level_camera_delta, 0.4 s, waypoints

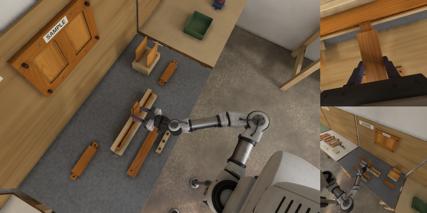R -33 959 350, -84 32 43, -47 -3 -88, 50. Base. Camera 1143, 9 92 37, 100 -9 0

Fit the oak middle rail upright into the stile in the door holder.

R498501496503500498490 B500500500
